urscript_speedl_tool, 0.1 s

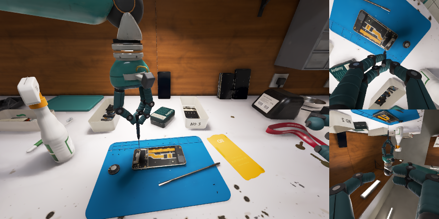R 220 115 142, -87 0 49, -49 1 -87, 33, tips 0 -26 130, 12 25 131, -12 24 131. L -76 175 276, -1 100 0, -81 -1 -59, 0, tips 0 9 145, 12 -7 147, -12 2 144. Base. Head -1 29. Camera 1047, 0 48 88, 100 0 0

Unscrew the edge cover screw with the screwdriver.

speedl(in_tool([0.000, 0.000, 0.000, 0.00, 0.00, 0.00]), a=5) # right
rq_move(187) # right
set_thumb([0.000, 0.000, 0.000]) # right
set_index([0.000, 0.000, 0.000]) # right
set_middle([0.000, 0.000, 0.000]) # right
speedl(in_tool([-0.001, -0.001, 0.009, 0.00, 0.00, 0.00]), a=5) # left
rq_move(255) # left
set_thumb([0.000, 0.000, 0.000]) # left
set_index([0.000, 0.000, 0.000]) # left
set_middle([0.000, 0.000, 0.000]) # left
set_base([0.000, 0.000, 0.00])
set_head([0.00, 0.00])
